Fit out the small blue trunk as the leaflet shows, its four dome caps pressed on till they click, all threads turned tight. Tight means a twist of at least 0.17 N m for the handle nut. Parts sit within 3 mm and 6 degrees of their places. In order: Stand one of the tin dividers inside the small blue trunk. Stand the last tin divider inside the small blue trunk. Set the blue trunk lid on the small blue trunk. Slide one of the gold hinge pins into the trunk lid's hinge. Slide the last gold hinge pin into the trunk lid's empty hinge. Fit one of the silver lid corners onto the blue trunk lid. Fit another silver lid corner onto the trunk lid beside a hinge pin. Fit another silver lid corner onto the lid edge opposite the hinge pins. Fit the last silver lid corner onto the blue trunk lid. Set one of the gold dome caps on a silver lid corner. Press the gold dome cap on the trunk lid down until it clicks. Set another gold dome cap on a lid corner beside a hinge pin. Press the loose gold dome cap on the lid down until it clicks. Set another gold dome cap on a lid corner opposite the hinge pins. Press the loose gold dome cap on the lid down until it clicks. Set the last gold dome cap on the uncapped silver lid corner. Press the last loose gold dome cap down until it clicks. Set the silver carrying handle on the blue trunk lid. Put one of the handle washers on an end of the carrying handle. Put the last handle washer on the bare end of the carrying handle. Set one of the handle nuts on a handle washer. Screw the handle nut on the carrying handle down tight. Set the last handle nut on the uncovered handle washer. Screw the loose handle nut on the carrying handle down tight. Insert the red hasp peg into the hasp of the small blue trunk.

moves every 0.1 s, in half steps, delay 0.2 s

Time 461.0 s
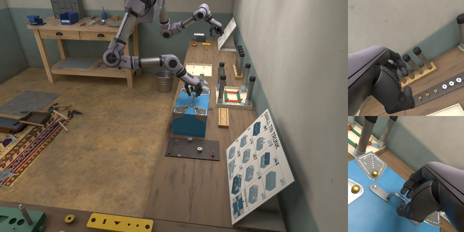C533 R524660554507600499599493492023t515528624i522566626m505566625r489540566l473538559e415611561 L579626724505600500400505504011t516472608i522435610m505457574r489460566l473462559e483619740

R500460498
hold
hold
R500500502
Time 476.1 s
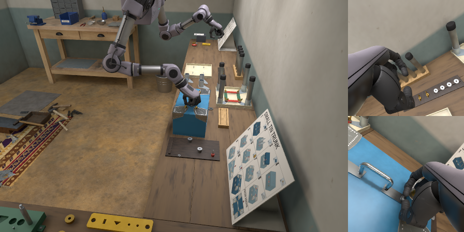C533 R522669536500600500598500479000t515534608i521554609m505544564r488542558l473539552e417614551 L577626712505600500400505504011t516472608i522435610m505457574r489460566l473462559e481619728

Rt500496500i501506500m500500504r500499503l500499503
Ri501507500m500500506r500499505l500499505
Rt500498500m500500506r500499506
Rm500500505r500499505l500499504
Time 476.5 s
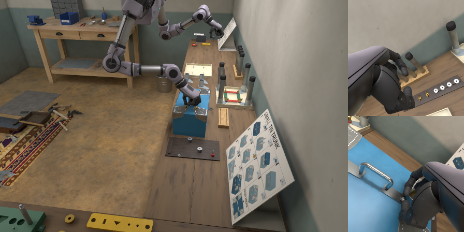C533 R522669536500600500598500479005t515531608i522558609m505543567r488541560l473538554e417614551 L577626712505600500400505504011t516472608i522435610m505457574r489460566l473462559e481619728

Rt500501500m500500504
Rl500500502
hold
hold
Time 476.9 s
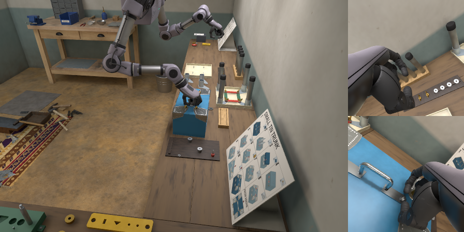C533 R522669536500600500598500479007t515530608i522562609m505543574r489540565l473537559e417614551 L577626712505600500400505504011t516472608i522435610m505457574r489460566l473462559e481619728

R505472503 L488514489
R514446510500500498500 L475530477
R532438526 L461546463
R555438547499500496500 L452556458
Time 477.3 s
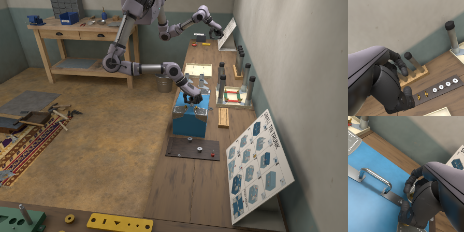C533 R523664537501600500598499479007t515531608i522562609m505543574r489540566l473538559e418613549 L575629709505600500400505504011t516472608i522435610m505457574r489460566l473462559e478621724

R566438558499500494500 L450558456
R564442558499500496500 L452556456
R551454546500500498500 L461548463
R539466533500500498500 L472536473
